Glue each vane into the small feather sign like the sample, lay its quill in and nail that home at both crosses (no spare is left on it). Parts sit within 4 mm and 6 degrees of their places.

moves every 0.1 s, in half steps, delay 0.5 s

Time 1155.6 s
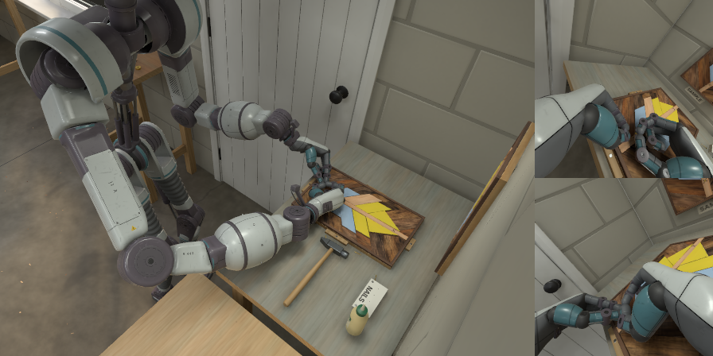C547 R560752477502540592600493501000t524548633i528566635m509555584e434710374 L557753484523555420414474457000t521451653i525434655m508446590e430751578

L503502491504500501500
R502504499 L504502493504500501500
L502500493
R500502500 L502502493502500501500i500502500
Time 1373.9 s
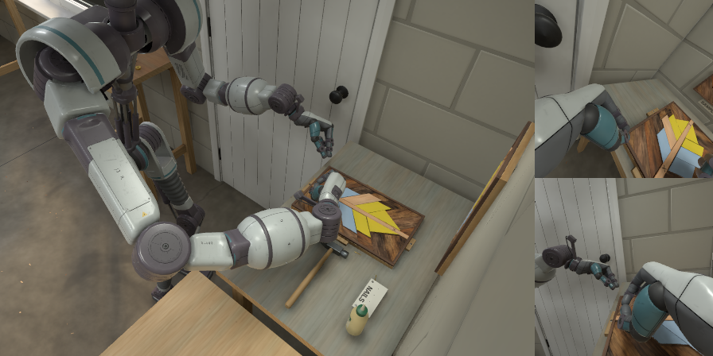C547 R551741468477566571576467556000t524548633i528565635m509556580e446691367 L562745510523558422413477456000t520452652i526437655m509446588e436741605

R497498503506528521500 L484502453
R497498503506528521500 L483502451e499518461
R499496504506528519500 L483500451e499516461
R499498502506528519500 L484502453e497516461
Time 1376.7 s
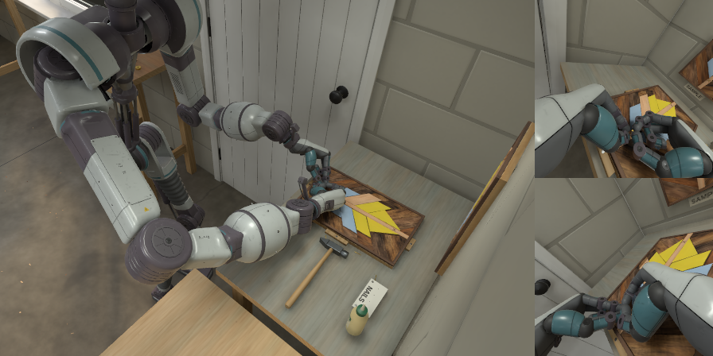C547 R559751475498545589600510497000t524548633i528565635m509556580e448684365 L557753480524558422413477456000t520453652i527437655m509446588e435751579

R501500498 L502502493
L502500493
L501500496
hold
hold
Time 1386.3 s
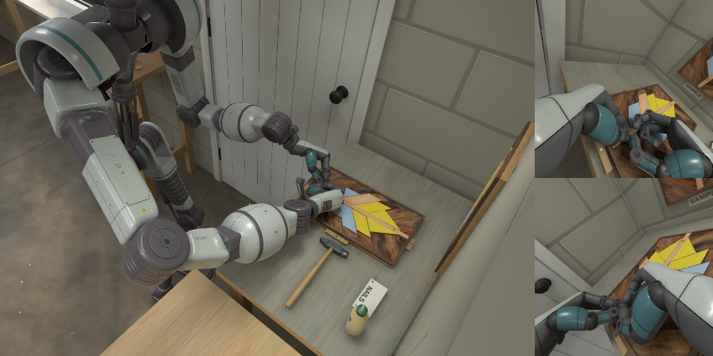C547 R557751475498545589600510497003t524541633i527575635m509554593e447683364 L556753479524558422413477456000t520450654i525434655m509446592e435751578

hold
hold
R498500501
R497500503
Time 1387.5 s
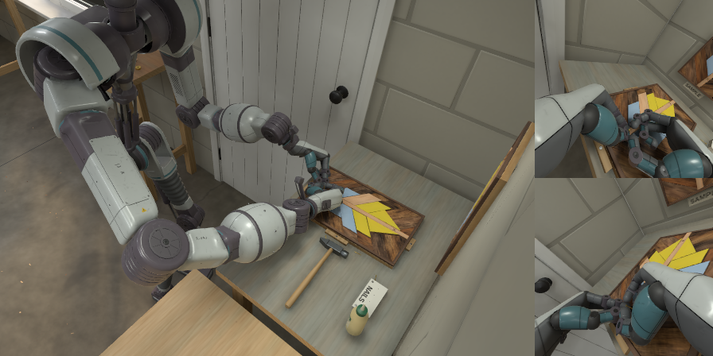C547 R556751475498545589600509497004t524541633i527575635m509554593e447683363 L556753478523558422413477456000t520449653i525437655m509446593e434751578

R498500501
hold
R500500500 Lm500500501
hold
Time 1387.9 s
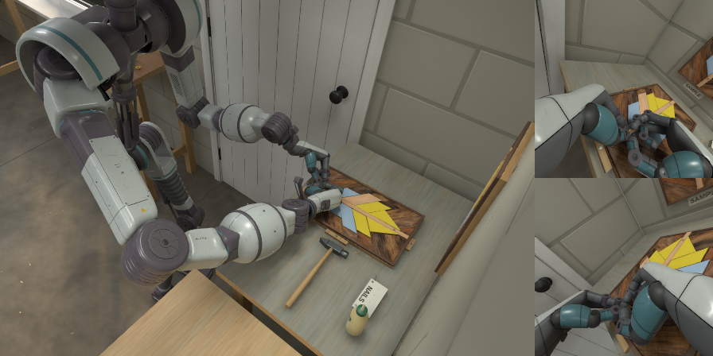C547 R556751475498545589600510497004t524540633i527575635m509554593e447683363 L556753478524558422413477456000t520449654i526436655m509446591e435751577

hold
hold
R501500498
R505500494t499500500 L500498500m500500499
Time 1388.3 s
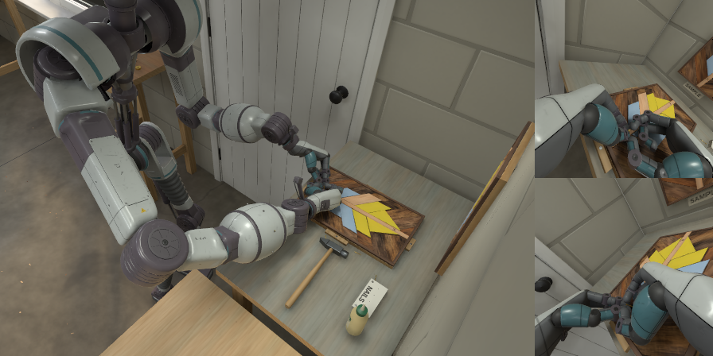C547 R556751475498545589600510497003t524541633i527575635m509554593e447683363 L556753478524558422413477456000t520450654i525434655m509446592e435751577

R507500494 L501498498
R508500493 L501498498
R508500493 L501498496m500500501e504500501
R507500496 Le504500501
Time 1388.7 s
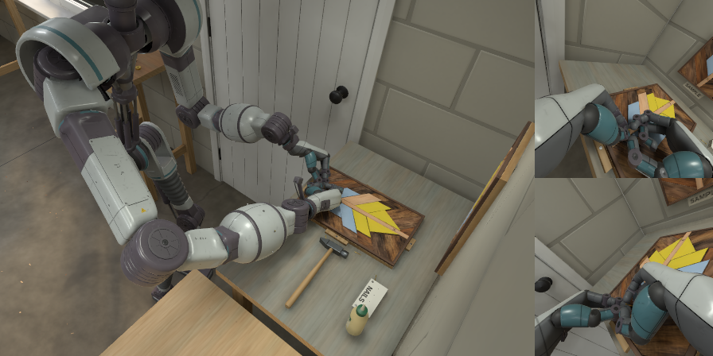C547 R556751475498545589600510497003t525541633i527575635m509554593e447683363 L556753478524558422413477456000t521449654i525435655m509446593e435751577

R504500499 L501500498
R502500499
hold
L499502498
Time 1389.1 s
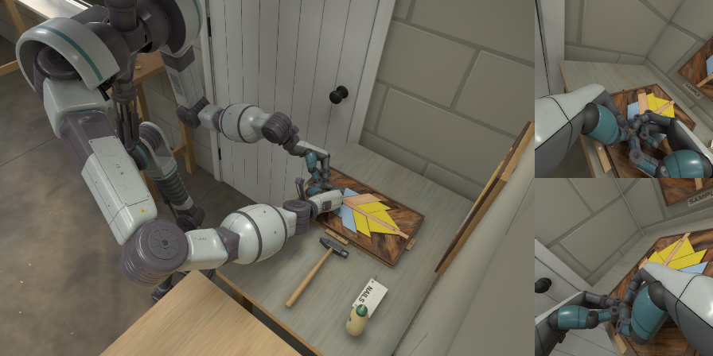C547 R558751474498545589600510497003t524541633i527575635m509554593e447684363 L556753478523558422413477456000t521449654i526436655m509446592e435751577

hold
R500502500t501499500
hold
hold
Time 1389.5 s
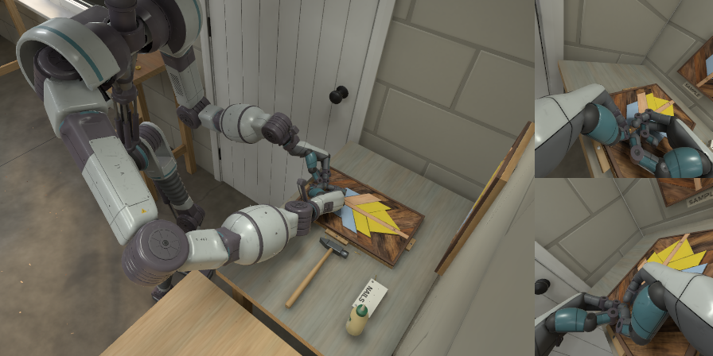C547 R558750473498545589600510497003t524541633i527575635m509554593e447684363 L556753477524558422413477456000t521449654i525435655m509446593e435752577

hold
R501500502
hold
R502502501t499500500
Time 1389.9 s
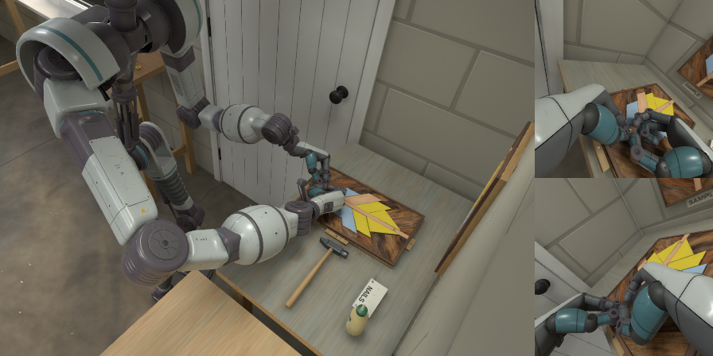C547 R558751473498545589600510497003t524541633i527575635m509554593e447684363 L556753477524558422413477456000t521448654i526436655m509446593e435752577

hold
hold
hold
R500500500
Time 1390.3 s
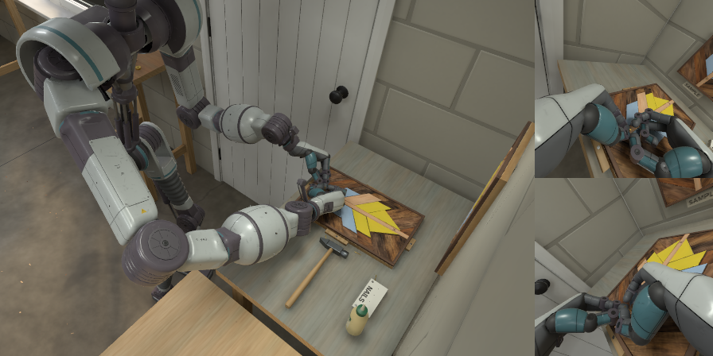C547 R558751473498545589600510497004t525541633i527575635m509554593e447684364 L556753477524558422413477456000t521448654i526436655m509446593e435752577

Rt500501501
hold
hold
hold
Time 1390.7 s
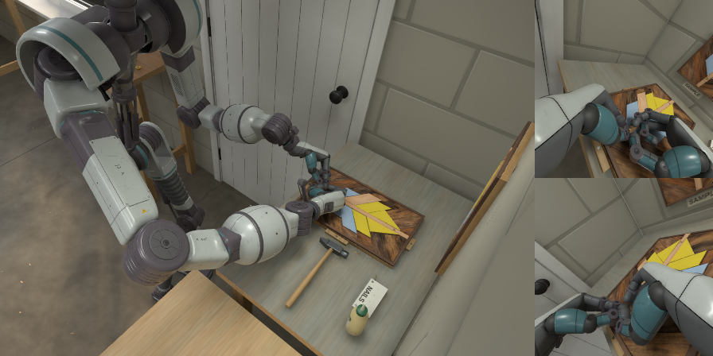C547 R559751473498545589600510497004t524541633i527575635m509554593e447684364 L556753477524558422413477456000t520449654i526435655m509446593e435752577

hold
hold
Lt502499499
Li499500500
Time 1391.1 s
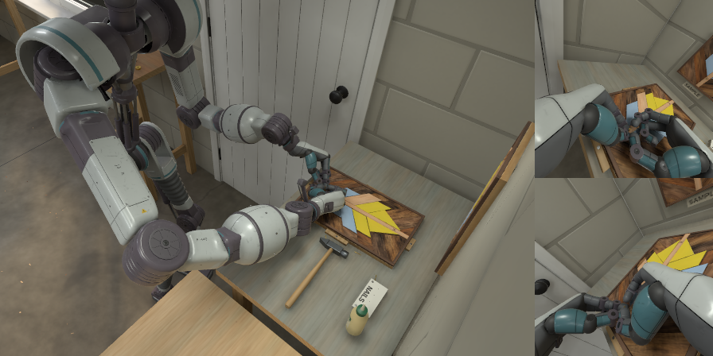C547 R559751473498545589600510497003t524541634i527575635m509554593e447684364 L556753477524558422413477456000t520450654i525435655m509446593e435752577

Rt500499500
Li500501500
Lt502497499m500500499
Li501502499m500500498
Lm500500497
Rt500500499 Lm500500497
Rt499500499
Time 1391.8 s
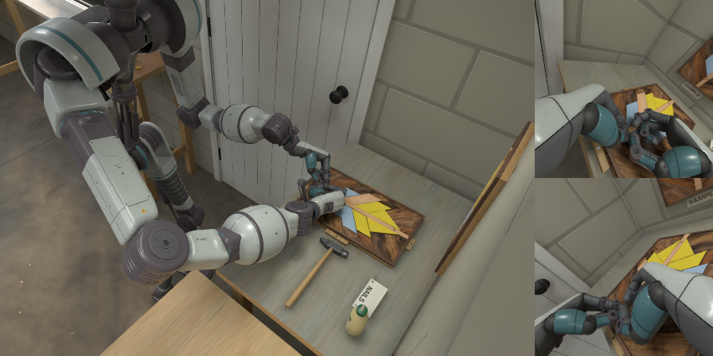C547 R559751473498545589600510497003t524541634i527575635m509554593e447684364 L556753477524558422413477456000t519451653i525434655m509446593e435752577

Lt501500500i500499501m500500498
Lt500501500
Rt500500501 Lt500501499i501499500
Li501500500
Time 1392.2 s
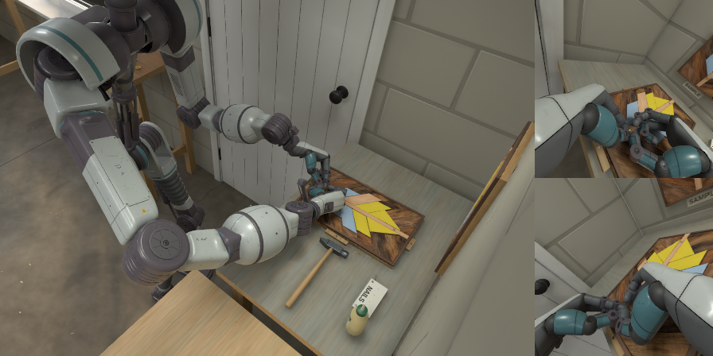C547 R559751473498545589600510497003t524541633i527575635m509554593e447684364 L556753477523558422413477456000t520448652i526436654m509446590e435752577

R499502502 Lt501500500
R499502504 Li499501500
Rt501500500 Lt501499501
Li499502499
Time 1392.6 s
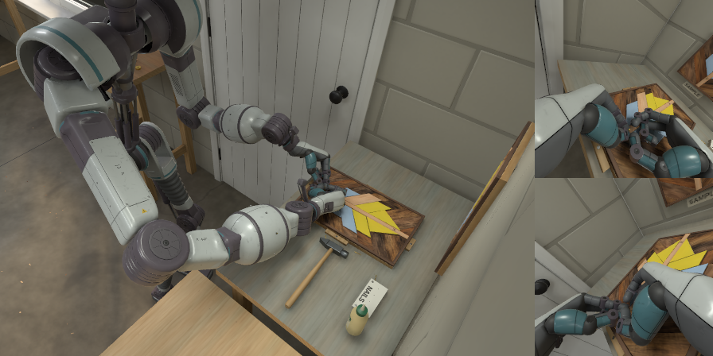C547 R559751473498545589600510497003t524541633i527575635m509554593e447684364 L556753477524558422413477456000t521448652i526435655m509446588e435752577

hold
Rt500499501 Lt501499500
hold
Lt502498500i500503499
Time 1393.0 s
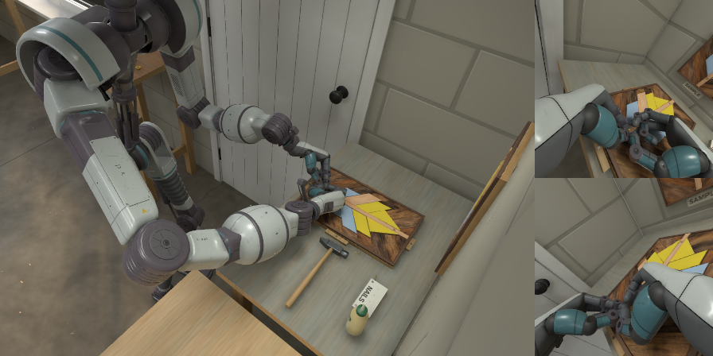C547 R559751474498545589600510497003t524542633i527575635m509554593e447684364 L556753477524558422413477456000t520448652i526435655m509446588e435752577

Rt500498501 L502500499
L501500498
Lt502498500i500502500
hold
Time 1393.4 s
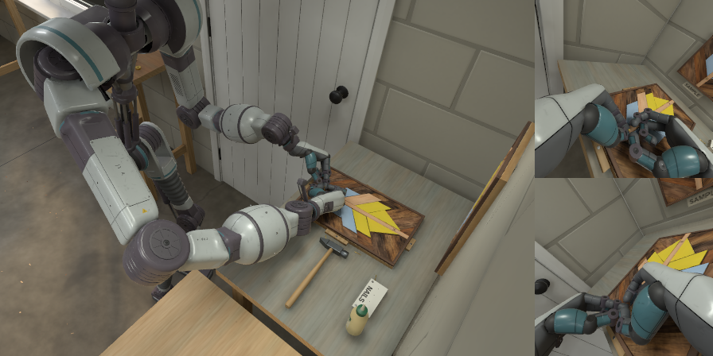C547 R559751474498545589600510497003t524542633i527575635m509554593e447685364 L556753477524558422413477456000t520448652i525435655m509446588e435752577

hold
Lt502500500i500501500m500500501
R501502502 Lm500500502
L502502499i500501500
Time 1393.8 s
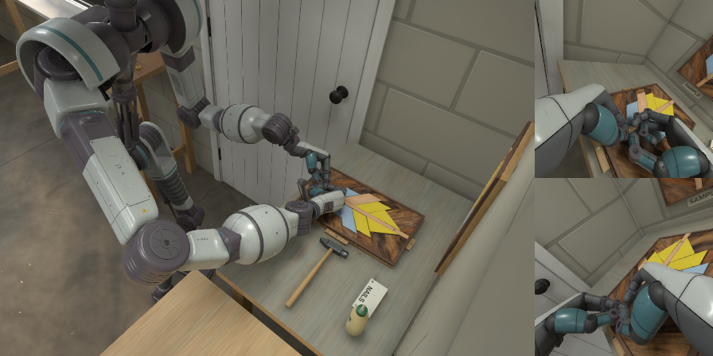C547 R559751474498545589600510497003t524541633i527575635m509554593e447684364 L556753477523558422413477456000t519447653i525436655m509446588e435752577

Lt503500500m500500503
L501500498
Rt500499501 Lt503499500i500501500
hold
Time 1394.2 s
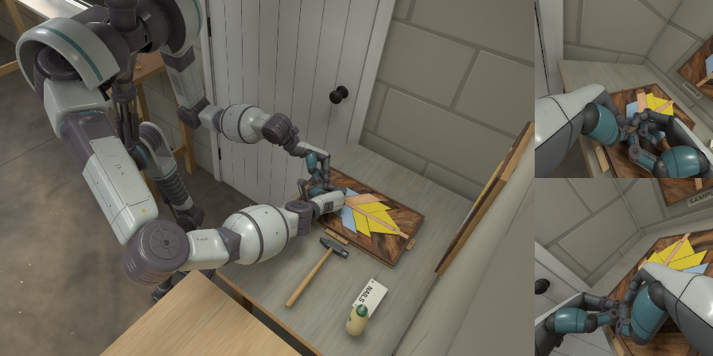C547 R559751474498545589600510497003t524541633i527575635m509554593e447685364 L556753477524558422413477456000t519448653i525436655m509446589e435752577

Lm500500499
Rt500502501i500498500 Lt503500500i500499500
Rt500505500i500495500 Lm500500501
hold
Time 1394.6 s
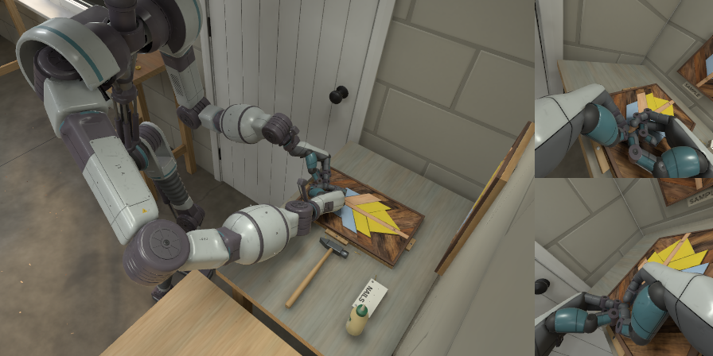C547 R559751474498545589600510497003t524541633i527575635m509554593e447685364 L557753477524558422413477456000t519448653i525436655m509446592e436752577

Rt500504500i501495500
Rt500503500i501495500
Rt500503500i501495500
Rt500503500
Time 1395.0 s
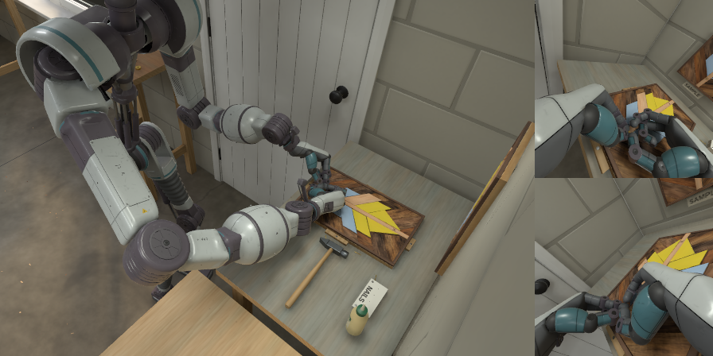C547 R559751474498545589600510498001t524543633i527573635m509554593e447685364 L557753477524559422413477456000t519448653i525436655m509446591e436752577

Rt500504500i500498500
Rt500504500
Rt500499500
Rt500501499i500496498m500500498
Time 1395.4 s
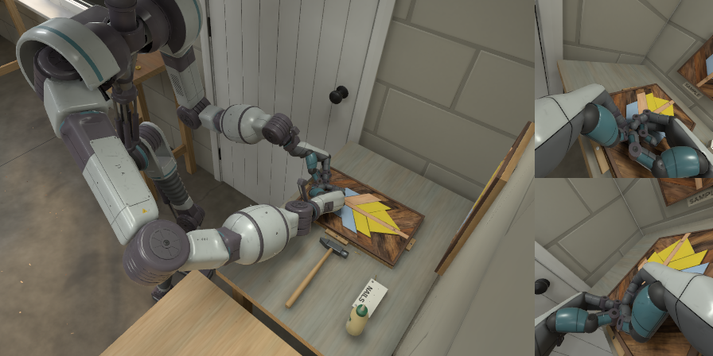C547 R559751474498545589600510497000t524547633i528567636m509554593e447685364 L557753477524559422413477456000t519449653i525437655m509446593e436752577

Rt501503499i501496498m500499496
Ri501496498
R500500500t500503499i500497499m500500497
R499496496t500499499i500502499m500501500
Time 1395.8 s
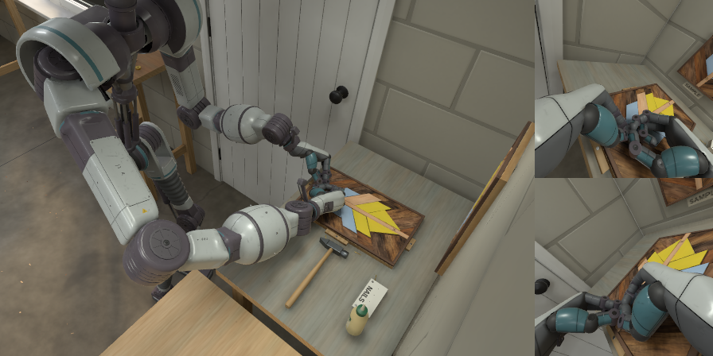C547 R559751474498545589600510497000t524549633i528566636m509554593e447685364 L557753477524559422413477456000t519449653i525437655m509446593e436752577

R499492490t500494500i499508500m500501503
R495488483t500492501i499511500
R489488478m500500503
R487488477 Lt501498500
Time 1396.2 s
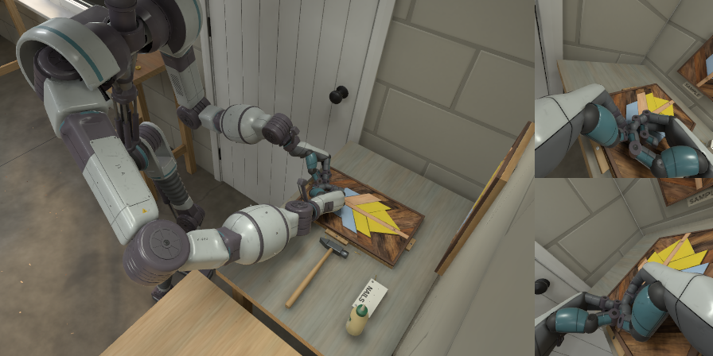C547 R559751474498545589600510497000t524549633i528565635m509553589e447685364 L557753477524559422413477456000t519449653i525437655m509446593e436752576

R488490481t500499500e486488488
Re493492492
hold
hold
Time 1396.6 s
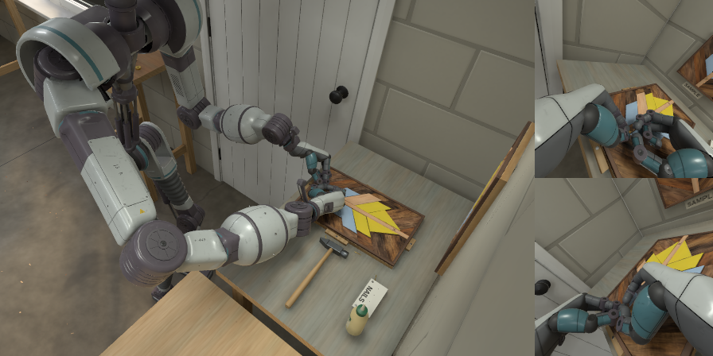C547 R557749471498545589600510497002t524542633i527575635m509554592e445683362 L557753477523558422413477456000t520450653i525437655m509446593e436752576

R500498500
hold
hold
hold
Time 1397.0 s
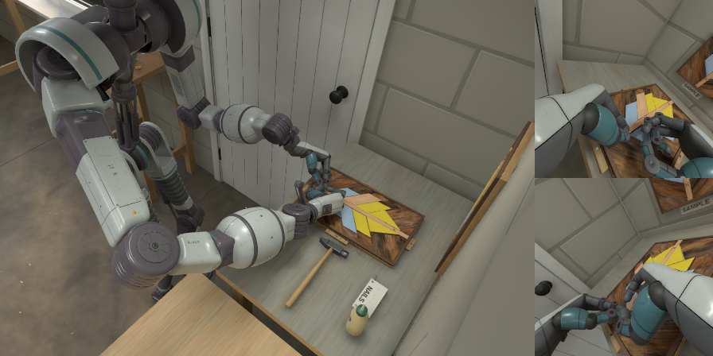C547 R556748468498545589599510497004t524540633i527576635m509554593e443682360 L557753477523559422413477456000t520451654i526438654m509446593e436752576

R500502500
hold
hold
hold
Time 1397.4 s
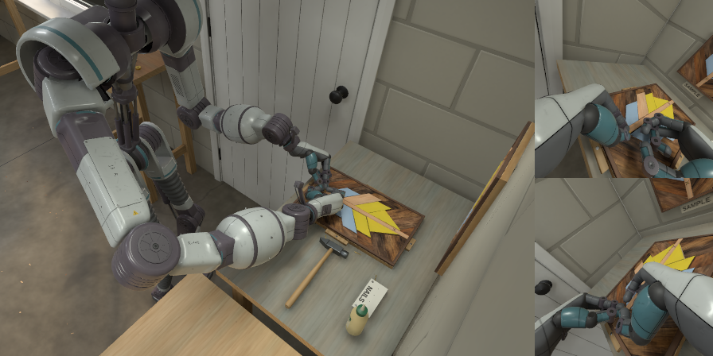C547 R556748468498545589600510497004t524540633i527576635m509554593e443682360 L557753477523558422413477456000t520451654i526438654m509446593e436752576

L499500498
L499500496
L499500496
L500500494
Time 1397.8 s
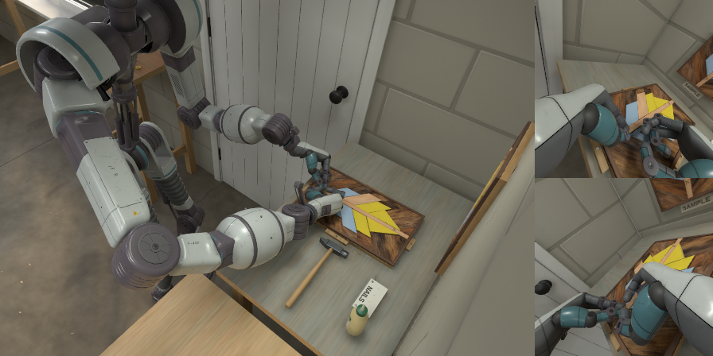C547 R556748468498545589600510497004t524540633i527576635m509554593e443682360 L557753477524558422413477456000t520451654i526438654m509446593e436752576

L498500494
L498500494
L497500497
L499498496
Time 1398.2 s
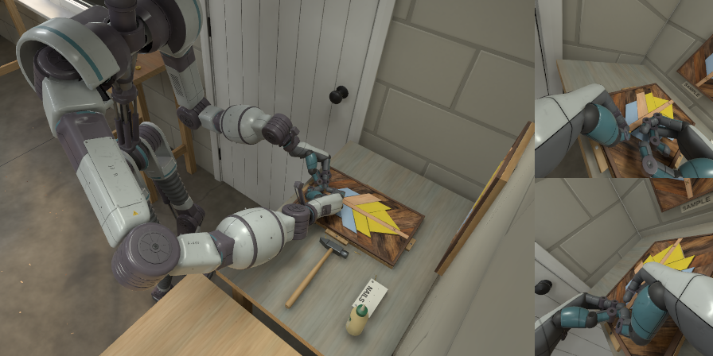C547 R556748468498545589600510497004t524540633i527576635m509554593e443682360 L557753476524558422413477456000t520451654i526438654m509446593e436752576

L497500497
hold
hold
hold
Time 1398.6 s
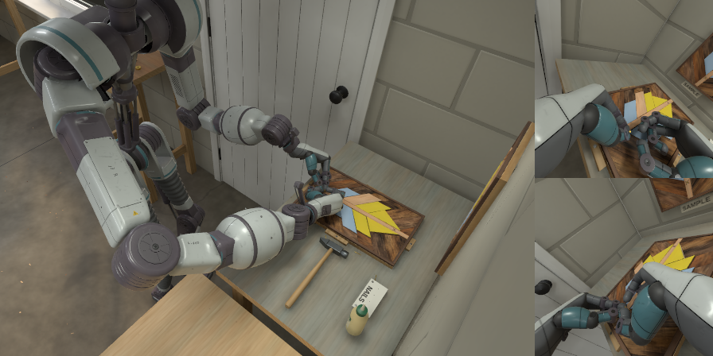C547 R556748468498545589600510497004t524540633i527576635m509554593e443682360 L556753475524558422413477456000t520451654i525437654m509446593e436752575

hold
hold
hold
Lt502497499
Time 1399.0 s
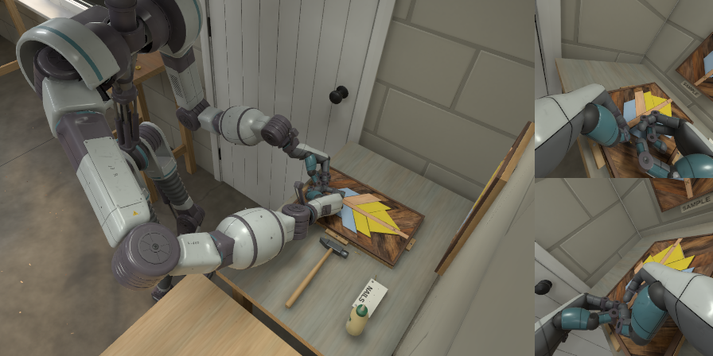C547 R556748468498545589600510497004t524540633i527576635m509554593e443682360 L556753475524558422413477456000t520452654i525437655m509446593e435752574

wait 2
Li500498501
hold
Lt501497499
Lt501496499i500501500
L499500498i500502499m500500498
Lm500500497
Lt501498499i500499500m500500499
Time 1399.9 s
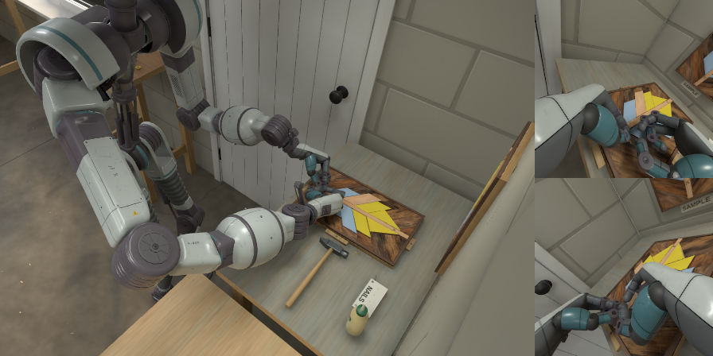C547 R556748468498545589600510497004t524540633i527576635m509554593e443682360 L556753475524558422413477456000t520452654i525435655m509446593e435752574

Lm500500501
Lt502498499
Lt502497499m500500501
Lt501497499m500500501
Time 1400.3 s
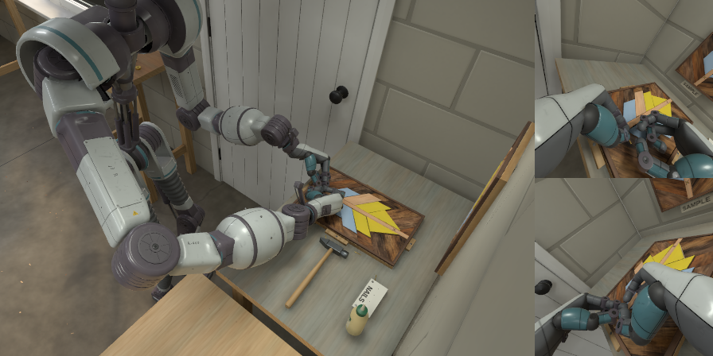C547 R556748468498545589600510497004t524540633i527576635m509554593e443682360 L556753474524558422413477456000t520452654i526437655m509446591e435752574

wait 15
Lt501497499i500497501
hold
Lm500500499
Lt501497499i500501499m500500498
R500498500 L502498506t501497499m500500497
R500490500499494496500 L504488526m500500497
R500484500497488490500 L507478552t501497499i500498500m500500499e505488546
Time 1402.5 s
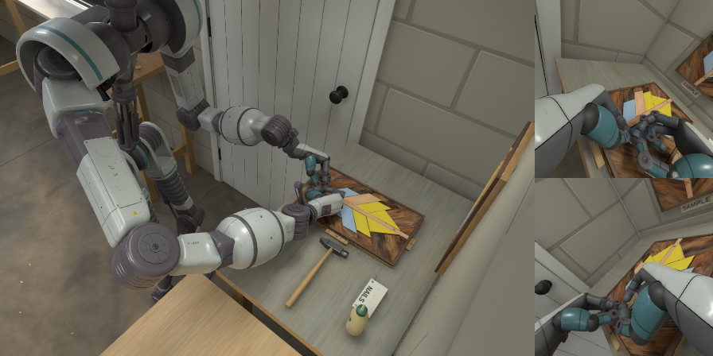C547 R556748468498545589600510497004t524540633i527576635m509554593e443682360 L556753474524558422413477456000t520452653i526435655m509446592e435752574

R500488500494482485500 L513476578e508480571
R502496501492476479500 L518480595m500500501e509474585
R502500501491472478500 L520484603e503468589
R502502499491472478500 L521484598e502466585
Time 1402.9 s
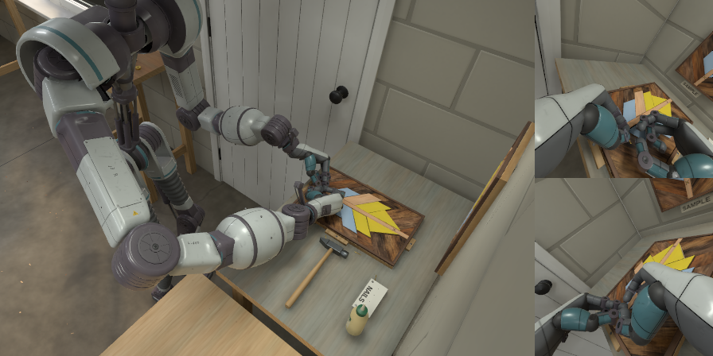C547 R556748468498545589600509498004t524540633i527576635m509554593e443682360 L556752475523558422413477456000t520452653i526437655m509446590e435752576

R504494499491472478500 L519482578t501497499e503470566
R501502502492472479500 L513494557i500497500e500478548
R502500501494472479500 L507496529e499488525
R504500501492472479500 Le500496508
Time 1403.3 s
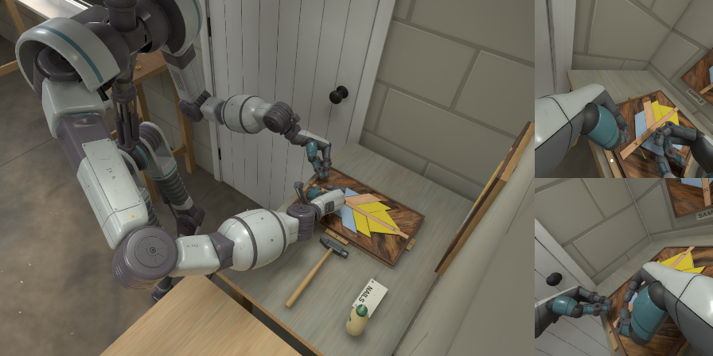C547 R555746468490550586599497513004t524540633i527576635m509554593e441689363 L559748493524559422413477456000t520453653i526437655m509446590e436747593

R502500501492472479500
R502498501491472478500e527498519 Lm500500499
R501500502491472478500
R502498501491472478500 Lt500497499
